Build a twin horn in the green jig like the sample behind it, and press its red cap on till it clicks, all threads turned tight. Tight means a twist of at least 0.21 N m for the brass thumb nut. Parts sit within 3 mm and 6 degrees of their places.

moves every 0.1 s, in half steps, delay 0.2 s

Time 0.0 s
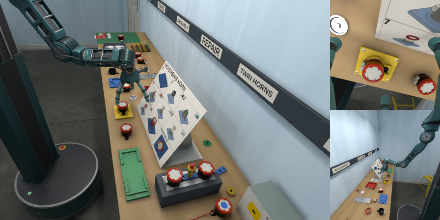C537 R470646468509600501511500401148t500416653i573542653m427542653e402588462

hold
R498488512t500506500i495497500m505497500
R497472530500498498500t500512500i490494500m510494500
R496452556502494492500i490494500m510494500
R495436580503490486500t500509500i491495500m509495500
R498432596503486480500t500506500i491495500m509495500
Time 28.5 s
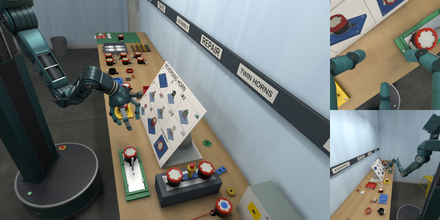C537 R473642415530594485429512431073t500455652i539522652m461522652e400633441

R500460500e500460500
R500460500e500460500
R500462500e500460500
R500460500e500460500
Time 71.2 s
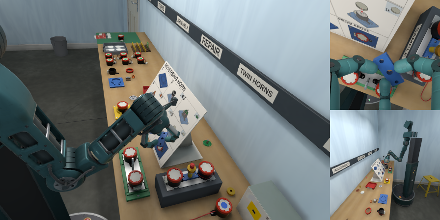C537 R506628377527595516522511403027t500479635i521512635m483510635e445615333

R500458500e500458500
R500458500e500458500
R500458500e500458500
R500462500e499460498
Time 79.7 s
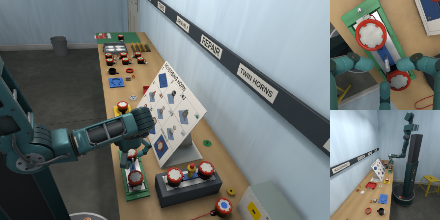C537 R482648375510599507579496438041t500471637i525514637m475514636e432592330

R544498538503430457500
R544502532496428457500
R545502527488426458500
R544500519481426460500
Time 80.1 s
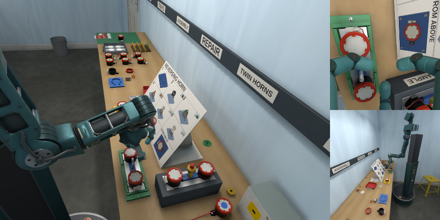C537 R492646383533592521594471482041t500471637i525514637m475514636e435591333

R542494512475424462500
R541488503468424466500
R539480498463424470500
R537474490460424473500
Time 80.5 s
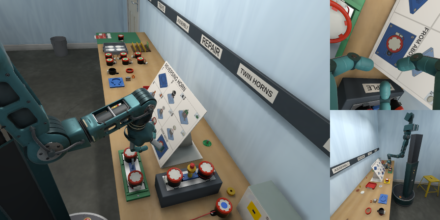C537 R501646387543585529579449532041t500471637i525514637m475514636e437591336

R536470482459426478500
R537466477458428480500
R538460475458428482500
R537456473459430484500
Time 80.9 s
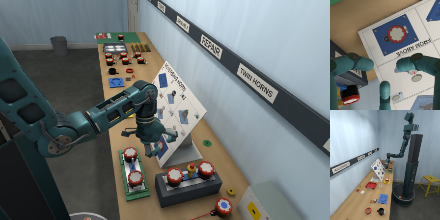C537 R509641385543585530535453581041t500471637i525514637m475514636e441590340

R538452469459432484500
R540446468460432486500
R542444467460434488500
R544440467463436489500
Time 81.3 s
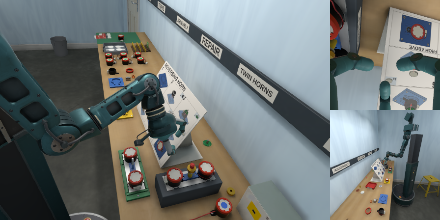C537 R518631379539588525482480596041t500471637i525514637m475514636e442589341

R546438466463438489500
R552434466465440488500
R556430467468444492500
R561426467470448493500
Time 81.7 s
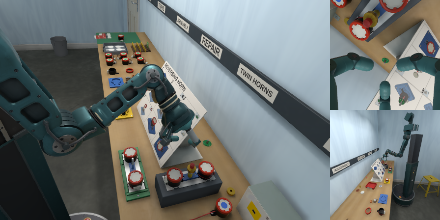C537 R528618372536592518438509578041t500471637i525514637m475514636e444589340

R565426468472452492500
R574424469475458494500
R581424471480466496500
R582428475484476497500
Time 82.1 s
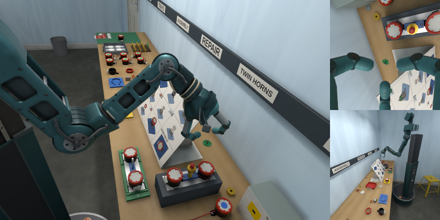C537 R543600364536593510413529539041t500471637i525514637m475514636e458584341

R578436481491484497500
R561452486496492499500
R539468491
R518484496499500498500
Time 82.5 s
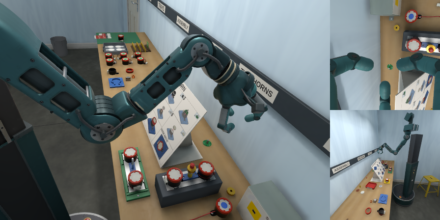C537 R560585359536593507408534521041t500471637i525514637m475514636e474575342

hold
hold
hold
Rt500501503i495497502m505497502
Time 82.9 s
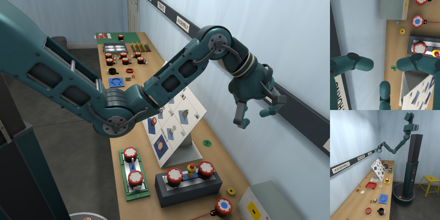C537 R564582358536593507408534521041t500471637i525514637m475514636e476573342

hold
Rt500501503i495497502m508495497
R500500500t500500502i495497502m510494494
Ri496498502m510494493
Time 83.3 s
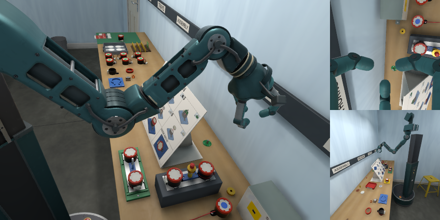C537 R564582358536593507408534521036t500472639i522513638m478513638e476574342

Ri498499503m509495493
Rt500500501i500500503m509495492
Rt500499501i502501503m508495492
Rt500499502i503502504m508495492
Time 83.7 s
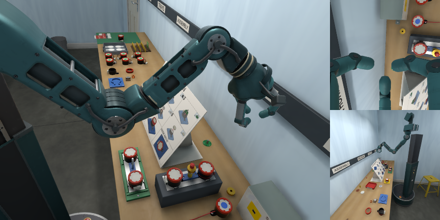C537 R564582358536593507408534521024t500472641i518510641m490506630e476574342

Rm507496491
Ri503502503m507496492
Rt500499501i503502503m506496493
Ri503502503m505497500
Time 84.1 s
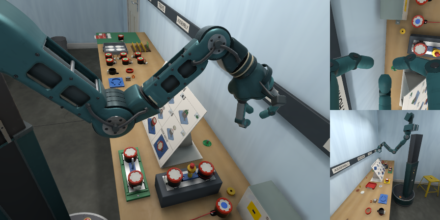C537 R564582358536593507408534521020t500471643i521512646m499500620e476574342

Ri503502503m506497495
Ri503502503m506497495
Rt500500501i503502503m506497493
Ri503502503m505497494
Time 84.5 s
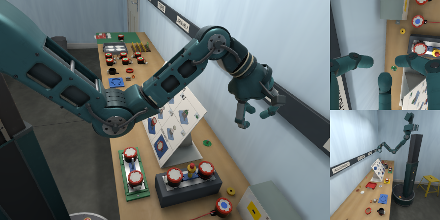C537 R564582358536593507408534521027t500470644i524514649m506497616e476574342

Rm505497494
Rm505497493
Rm505497493
Rt500499500m505497493
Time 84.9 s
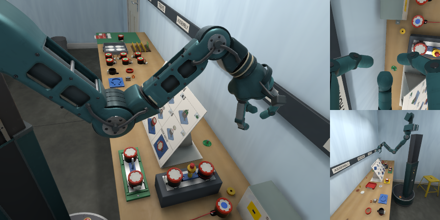C537 R564582358536593507408534521034t500470645i528516652m512493608e476574342

Rm504497494
hold
hold
R500502500
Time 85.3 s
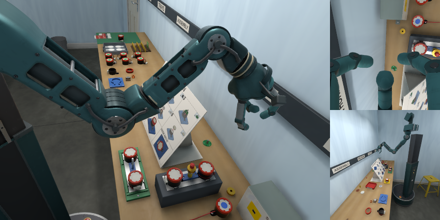C537 R564582358536593507408534521039t500469645i528516652m517490601e476574342

R500510500e500508500
R500520500e502518499
R500528500e502528499
R500536500e502536499
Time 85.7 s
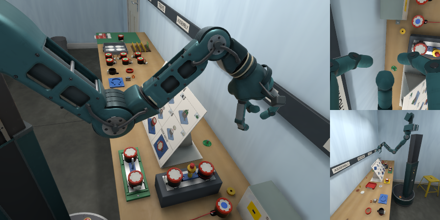C537 R564583358536593507408534521040t500469645i528516652m518489599e476574342

R500544500e499542498
R500552500e496546499
R500550500e497544499
R500542500e500542500
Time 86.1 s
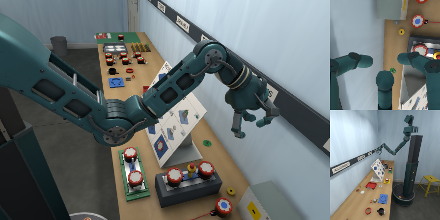C537 R564593358536593507408534521040t500469645i528516652m518489599e475584342

R500540500e502540499
R500540500e500540500
R499538498e500540500
R499540498e500540500
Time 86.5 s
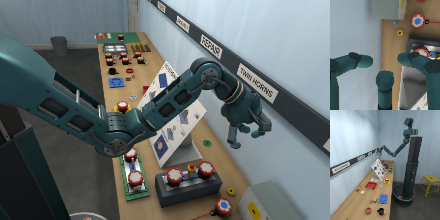C537 R564603358536593507408534521040t500469645i528516652m518489599e475594342

R500540500e500540500
R500538500e502540499
R500538500e502540499
R500542500e500542500
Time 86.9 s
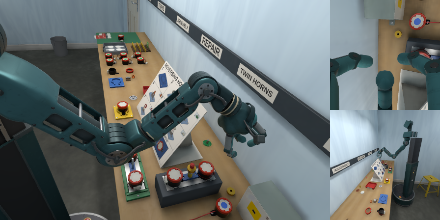C537 R564612358536593507408534521040t500469645i528516652m518489599e475602342

R498544501e500542500
R498540501e500542500
R500538500e502540499
R500542500e500540500
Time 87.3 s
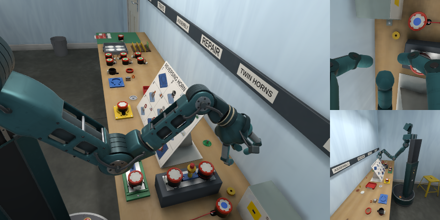C537 R564621358536593507408534521040t500469645i528516652m518489599e475612342

R500540500e502538499
R500540500e502540499
R500540500e502542499
R500544500e500542500
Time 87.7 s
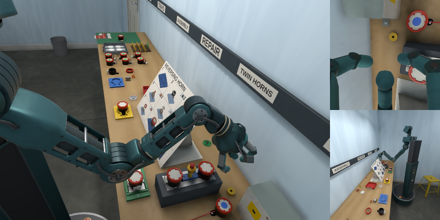C537 R564628358536593507408534521040t500469645i528516652m518489599e475618342

R500542500e500540500
R499538498e502538499
R499530498e504536501
R500520500e507530502
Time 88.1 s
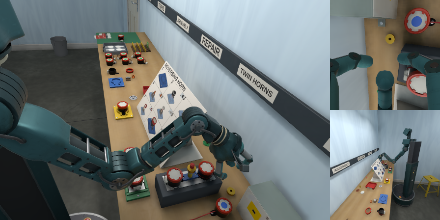C537 R564639358536593507408534521040t500469645i528516652m518489599e475629342

R500510500
hold
R500500500
hold
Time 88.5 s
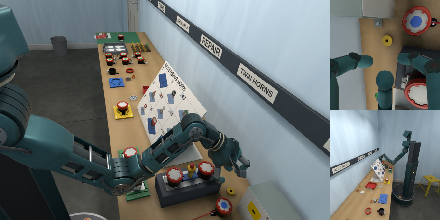C537 R564642358536593507408534521040t500469645i528516652m518489599e476633342

hold
R508504499491498511500
R519506500480496523500
R530508501471494533500
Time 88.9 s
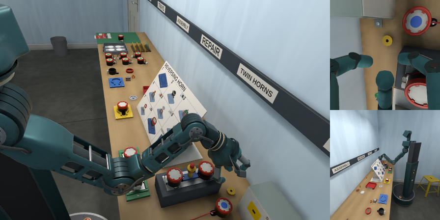C537 R564642358536593507408534521040t500469645i528516652m518489599e476633342

R534514500465492541500
R530520501467492540500
R523526501469494535500
R518530498476494529500
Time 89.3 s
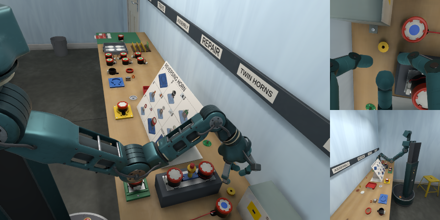C537 R569645357513598488402515512040t500469645i528516652m518489599e488620347

R512526498483496520500
R506518498491498511500
hold
R499504498
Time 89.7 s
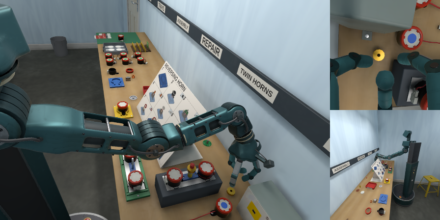C537 R573650357491595470400493507040t500469645i528516652m518489599e499600353

hold
hold
R500500500
R501502502t500501499
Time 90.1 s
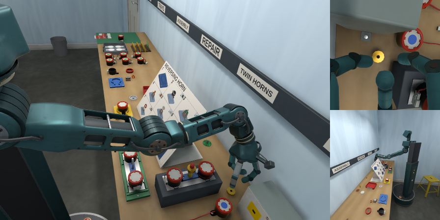C537 R573651356491595469400492506040t500469645i528516652m518489599e499600353

R501510504499496498500
R502518506499494496500
R502524506499494496500
R502522508499494496500
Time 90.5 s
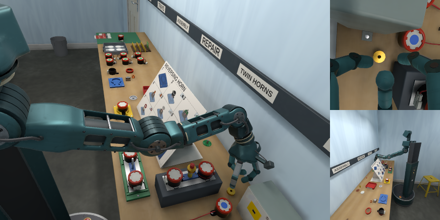C537 R573653357493595469400494504039t500470644i528516652m518489599e498602353

R502524508499494496500
R504524505499494496500
R501524504499492498500
R501524504501492497500
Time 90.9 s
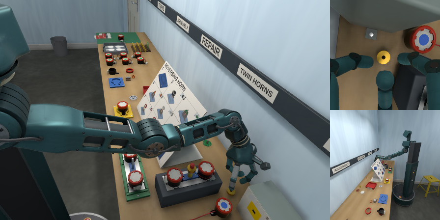C537 R574658358497594467400496500039t500470644i528516652m518489599e497604354

R499524503501494497500
R496524501501494497500
R496524499
R492524496499496498500
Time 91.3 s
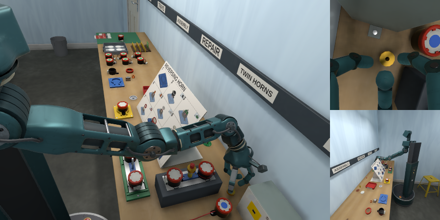C537 R574663359499595468400498495039t500470644i528516652m518489599e495607353

R492522494
R492520494
R494510496
R497504499
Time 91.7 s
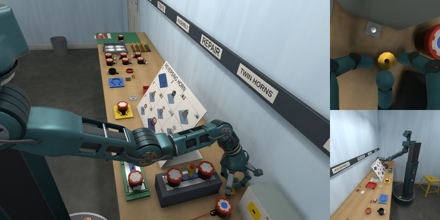C537 R572668358501595467400499492039t500470644i528516652m518489599e493611352

hold
hold
Rt500507500i497498501
Rt500506501
Rt500506501
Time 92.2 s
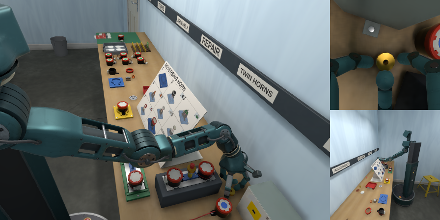C537 R572669358501595467400499493039t500470644i528516653m518489599e492613352

Rt500507500i497498501
Rt500507499i496498501
Rt500506499i496498500
Rt500509497i495497500
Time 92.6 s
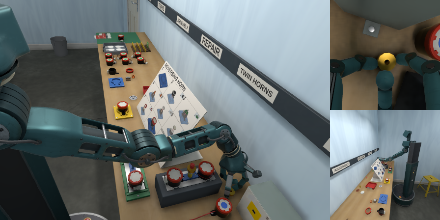C537 R572669358501595467400499493030t500480644i525514654m518489599e492613352

Rt500509496i494496498
Rt500509496
hold
Rt500504498
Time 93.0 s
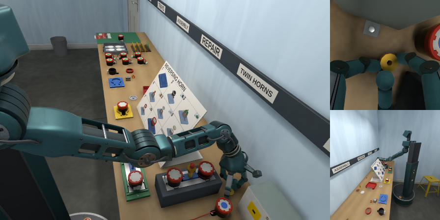C537 R572669358501595467400499493028t500486643i527515656m518489599e492613352

Rt500501499
R502498499
R507484502
R512466504500502500500
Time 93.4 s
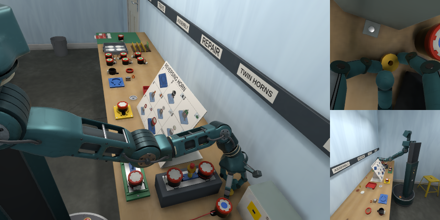C537 R572669358501595467400499493028t500486642i527516656m518489599e492613352

R511458503501508502500
R506454500499512504500
R500452494500514506500
R496454489502512506500
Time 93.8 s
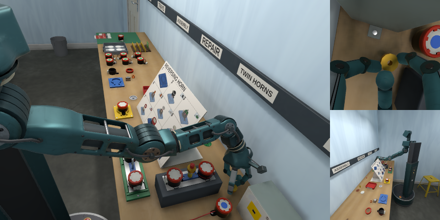C537 R574662359499595468400498496028t500485643i527515655m518489599e495608353

R494460487502510506500
R495466491502508506500
R498480494501506504500
hold
